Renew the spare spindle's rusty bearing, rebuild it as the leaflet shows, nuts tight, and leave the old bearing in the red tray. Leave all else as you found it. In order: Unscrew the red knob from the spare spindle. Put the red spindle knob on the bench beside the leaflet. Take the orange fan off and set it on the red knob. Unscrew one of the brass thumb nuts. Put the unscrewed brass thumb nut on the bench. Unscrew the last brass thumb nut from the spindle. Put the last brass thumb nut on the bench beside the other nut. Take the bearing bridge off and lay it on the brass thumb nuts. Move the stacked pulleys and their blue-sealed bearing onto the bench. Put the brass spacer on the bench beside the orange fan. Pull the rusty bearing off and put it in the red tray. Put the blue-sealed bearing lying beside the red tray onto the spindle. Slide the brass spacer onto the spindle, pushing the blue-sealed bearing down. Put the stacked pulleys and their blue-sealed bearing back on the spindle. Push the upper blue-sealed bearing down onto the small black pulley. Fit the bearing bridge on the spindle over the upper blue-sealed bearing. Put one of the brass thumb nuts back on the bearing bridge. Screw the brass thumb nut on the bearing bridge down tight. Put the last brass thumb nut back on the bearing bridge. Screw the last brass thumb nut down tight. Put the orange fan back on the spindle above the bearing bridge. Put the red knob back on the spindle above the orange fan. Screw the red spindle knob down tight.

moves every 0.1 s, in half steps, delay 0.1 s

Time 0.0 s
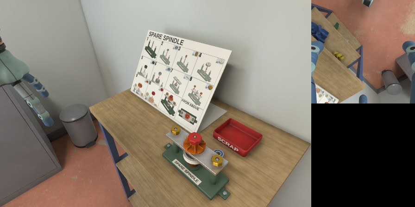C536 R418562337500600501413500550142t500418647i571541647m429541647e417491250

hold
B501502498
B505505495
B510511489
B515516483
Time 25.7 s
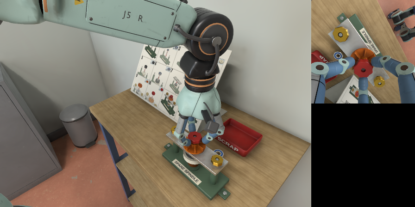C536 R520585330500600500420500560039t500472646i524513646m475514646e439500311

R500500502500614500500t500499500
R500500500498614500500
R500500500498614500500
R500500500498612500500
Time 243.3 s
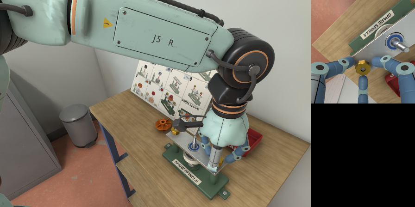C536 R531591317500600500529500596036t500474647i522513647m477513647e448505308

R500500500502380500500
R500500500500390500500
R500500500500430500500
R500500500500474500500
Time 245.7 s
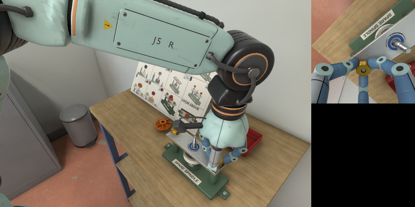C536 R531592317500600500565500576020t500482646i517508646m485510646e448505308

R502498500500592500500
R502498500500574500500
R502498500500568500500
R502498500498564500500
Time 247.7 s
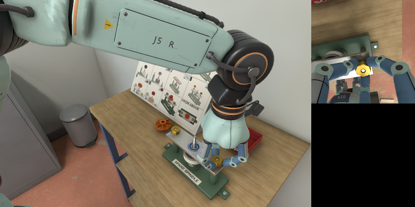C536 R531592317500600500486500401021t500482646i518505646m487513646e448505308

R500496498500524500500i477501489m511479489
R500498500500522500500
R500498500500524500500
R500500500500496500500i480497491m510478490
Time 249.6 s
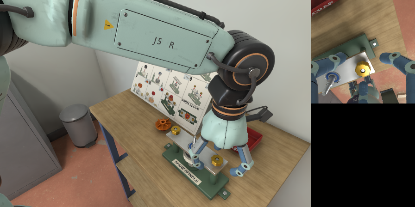C536 R531592317500600500472500404067t500458646i536521646m464521646e448505308

R500472500
R500452500500492500500
R497450506500462500500
R490458519500432500500
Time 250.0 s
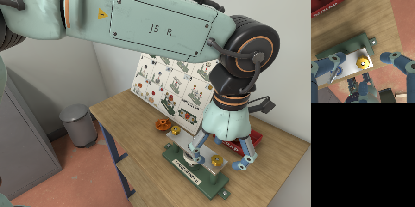C536 R531584317500600500484500401068t500458646i536521646m464521646e446504307

R477476545500416500500
R464492567500412500500
R454498582502410500500
R450500589502412502500
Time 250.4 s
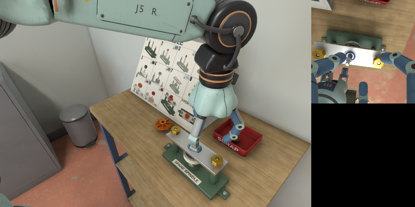C536 R524581330500600500546500411068t500458646i536521646m464521646e441501311

R449504593502410502500
R449510591500412502500
R451516591502412500500
R452526588502412500500
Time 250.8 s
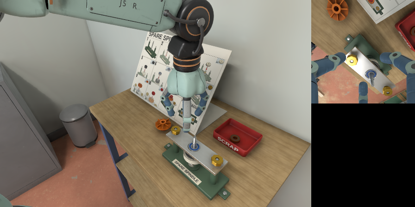C536 R513583350500600500591500459068t500458646i536521646m464521646e436500316

R456536582502410502500
R459546574502412502500
R464562565502412502500
R469570556502414500500
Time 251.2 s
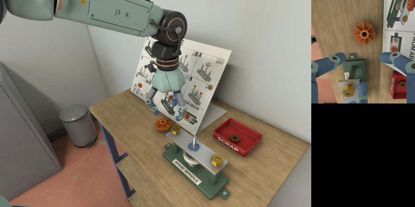C536 R504593367500600500597500525068t500458646i536521646m464521646e436501322

R475562543502426500500
R482544530502442500500
R492522513500470502500
R499508504500490502500
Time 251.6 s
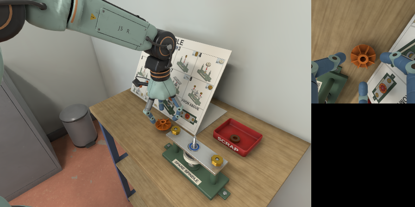C536 R500603374500600500578500563068t500458646i536521646m464521646e437504326

hold
hold
R498524498
R498546496502500498500
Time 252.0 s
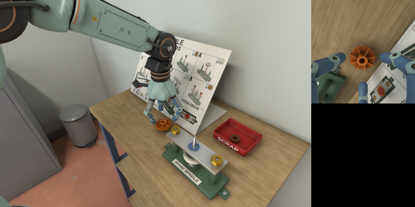C536 R500605374499600500578501563068t500458646i536521646m464521646e438505326

R498546498
R498532500
R500518500
hold
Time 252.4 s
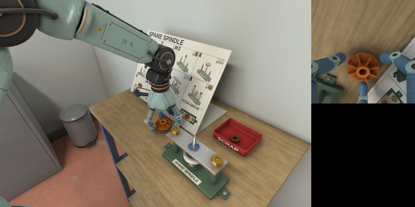C536 R499612374500600501578499563068t500458646i536521646m464521646e440506328

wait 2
Rt500511500i491495500m509494500
Rt500503500i496498500m504498500
Rt500503500m503498500
Rt500504500i496498500m504498500
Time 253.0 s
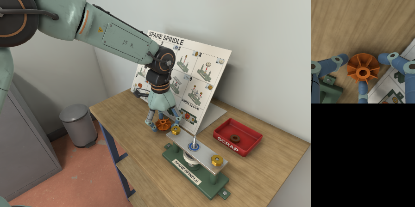C536 R499612373500600501578499563057t500463646i532518646m468518646e440506328

Rt500504500
Rt500504500
Rt500501499
Rt500504499i494497498m505497498
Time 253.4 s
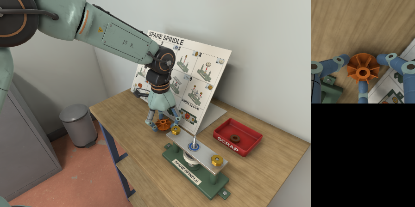C536 R499612373500600501578499563054t500465647i530518647m470518647e440506328

R500492500
R500480500i495497498
R505458491
R511432476m505497499
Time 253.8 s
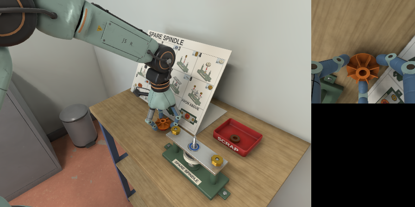C536 R499610373500600501578500563053t500465646i530517646m470517646e438505326

R517414462
R524408451
R529418440
R534438429
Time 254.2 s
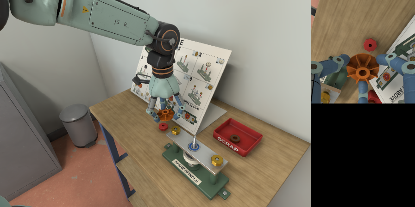C536 R504591364501600501578499563053t500465646i530517646m470517646e434500319

R539452421
R543462410
R545472406
R545480406
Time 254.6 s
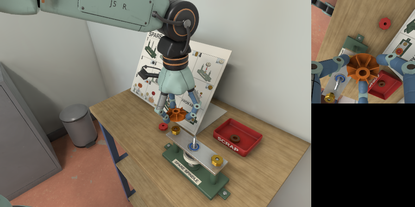C536 R512581346500600501578499563053t500465646i530517646m470517646e434498313

R539492421
R526510448
R513518472
R505510489
